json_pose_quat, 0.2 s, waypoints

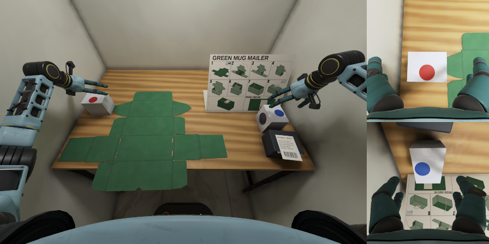R 542 -451 954, 26 0 -97, 0 100 0, 109, tips 19 -62 131, 19 62 131, -19 62 131, -19 -62 131. L 645 471 931, 54 0 -84, 0 -100 0, 112, tips 19 87 118, 19 -89 117, -19 -89 117, -19 87 118. Base. Head 0 54. Camera 126 0 1385, 58 0 -81, 0 -100 0
{"right": {"position": [0.542, -0.451, 0.954], "rotation": [0.131, 0.001, 0.991, -0.002], "gripper": 0.109, "thumb": [0.019, -0.062, 0.131], "index": [0.019, 0.062, 0.131], "middle": [-0.019, 0.062, 0.131], "ring": [-0.019, -0.062, 0.131]}, "left": {"position": [0.645, 0.471, 0.931], "rotation": [0.000, -0.959, 0.001, -0.284], "gripper": 0.112, "thumb": [0.019, 0.087, 0.118], "index": [0.019, -0.089, 0.117], "middle": [-0.019, -0.089, 0.117], "ring": [-0.019, 0.087, 0.118]}, "base": [0.000, 0.000, 0.000], "head": [-0.001, 0.948]}

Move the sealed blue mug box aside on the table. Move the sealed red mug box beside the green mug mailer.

{"right": {"gripper": 0.108}, "left": {"position": [0.646, 0.472, 0.883], "rotation": [0.001, -0.959, 0.001, -0.285], "thumb": [0.019, 0.089, 0.117], "ring": [-0.019, 0.089, 0.116]}, "head": [0.002, 0.947]}
